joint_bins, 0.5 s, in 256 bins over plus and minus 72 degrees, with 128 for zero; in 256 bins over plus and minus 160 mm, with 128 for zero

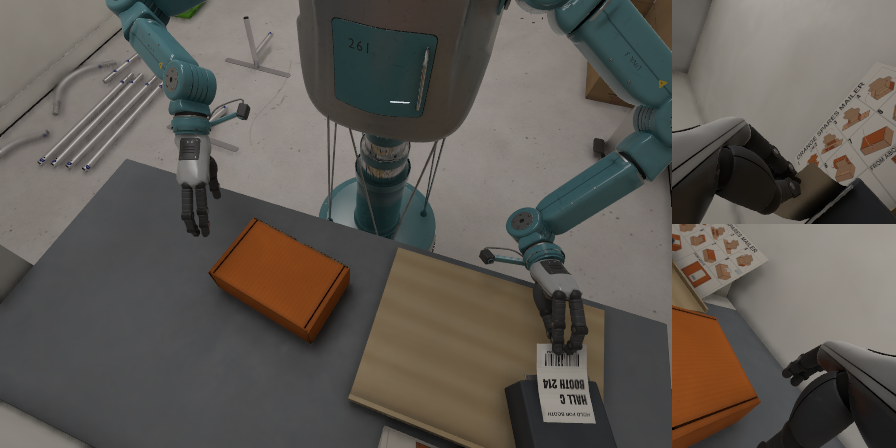R joints 50 64 -59 128 26 -50 53, 498 -214 918, 29 10 -95, 90 32 30, 93, tips 15 -7 124, 21 101 126, 4 100 126. L joints 41 64 -84 100 116 81 -47, 526 414 886, 87 29 -39, -37 -12 -92, 0, tips 16 -42 123, 21 -50 125, 4 -50 125. Torso joints 288. Base. Camera 784 156 1499, -49 -20 -85, -34 94 -3

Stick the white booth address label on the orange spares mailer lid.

128 128 128 128 128 128 128 247 128 128 128 128 128 128 128 128 128 137 138 129 142 131 127 120 0 128 128 128 128 128 128 128 128 128 128 128 128 128
